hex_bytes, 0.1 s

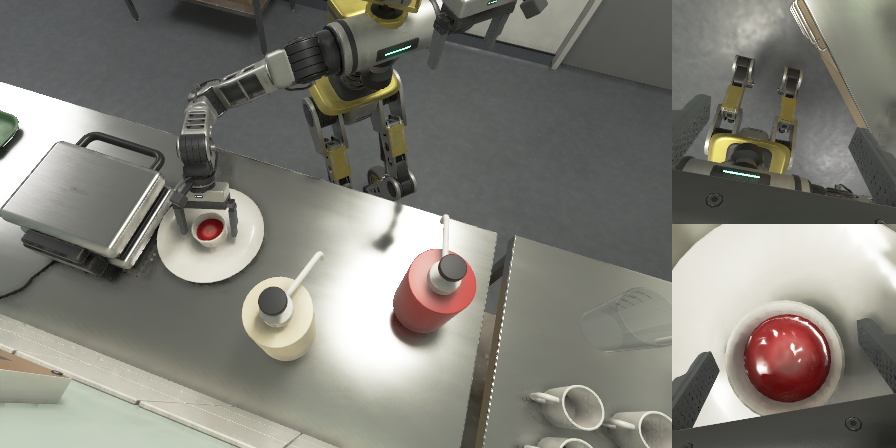R -289 847 395, -2 87 -50, -100 0 4, 110. L 235 481 583, 0 100 0, -90 0 -44, 110. Camera 1758, 2 90 44, 100 -2 0

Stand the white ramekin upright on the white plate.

80C800777800800800000800800800800800800000
